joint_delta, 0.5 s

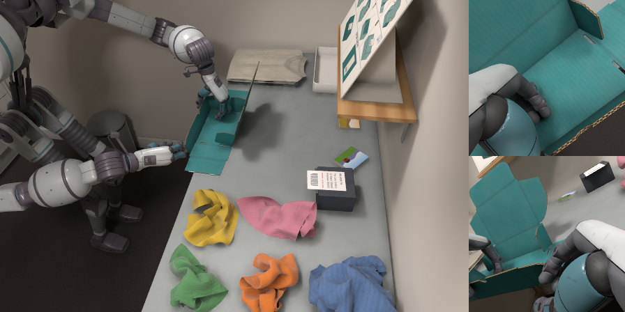R joints 11 31 -10 122 62 -35 36, 549 -93 844, 11 90 -43, 99 -10 4, 19, tips 22 38 153, 30 78 154, 6 78 154. L joints 64 37 -49 109 46 -97 44, 625 127 840, -42 5 -91, -90 12 42, 62, tips 22 -17 153, 30 -100 155, 6 -100 155. Torso joints 473. Base. Camera 1023 -957 1728, -19 68 -71, 98 21 -7

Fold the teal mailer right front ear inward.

R559472474457479483512501t500500500i500500500m500501500 L501495494487501496496512t500500500i501475497m500500500 B500500500
